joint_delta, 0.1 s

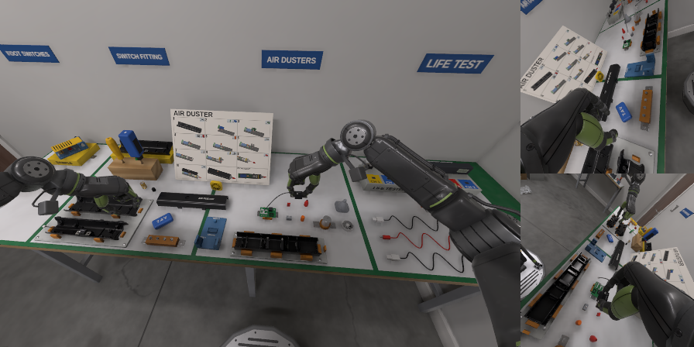R joints 65 35 -58 93 93 -78 -40, 476 -80 196, 1 0 -100, 0 100 0, 8, tips 15 31 124, 15 63 125, 7 45 63, -10 42 56, -22 41 51. L joints 32 85 -43 91 116 -56 -57, 421 443 140, -1 0 -100, -65 76 0, 18, tips 15 -24 124, 15 -70 125, 6 -43 74, -10 -40 66, -22 -39 60. Torso joints 464. Base. Camera 104 8 636, 71 5 -70, 7 -100 0

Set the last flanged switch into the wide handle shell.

R516422480465462515540492t501513496i502488496m500500500r500500500l500500500 L500500500501500501500501t500501500i500500500m500500500r500500500l500500500 B500500500
